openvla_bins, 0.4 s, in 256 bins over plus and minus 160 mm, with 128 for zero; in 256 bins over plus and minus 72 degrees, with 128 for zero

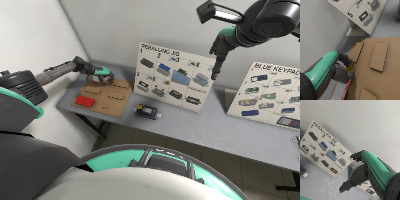R 203 -118 397, 0 53 85, 25 -82 51, 96, tips 15 -12 123, 21 106 124, 4 106 125, -13 107 122, -28 104 102. L -271 -115 820, 1 53 85, -83 48 -29, 14, tips 16 -34 123, 23 -61 124, 5 -65 125, -10 -40 63, -21 -39 57. Base. Camera 665, 0 -53 -85

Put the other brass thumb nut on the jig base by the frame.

128 128 128 128 128 128 255 128 128 128 128 128 128 128 128 128 128 128 128 128 128 128 153 121 80 127 123 121 1 127 137 133 129 123 131 128 123 131 128 128 126 128 128 126 128 128 128
